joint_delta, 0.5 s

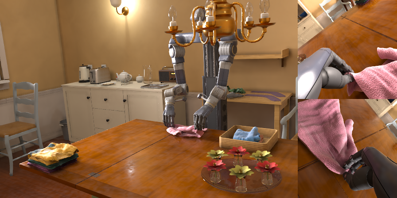R joints -61 7 45 86 4 -51 -15, 472 -23 776, 6 3 -100, 88 47 6, 0, tips 15 48 120, 23 59 126, 3 58 124, -13 53 122, -28 55 110. L joints -6 22 29 77 21 -60 -35, 588 239 832, 14 -16 -98, -98 14 -17, 0, tips 15 -41 125, 22 -54 127, 4 -49 125, -12 -47 122, -28 -49 109. Torso joints 629. Base. Camera 2075 1108 1362, -76 -62 -19, -62 78 -7

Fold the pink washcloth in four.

R501501500495499500498500t506532479i496475488m501490495r500500500l500500500 L496541490413411557551500t507452469i496531485m501512492r500500500l500499500 B500500500
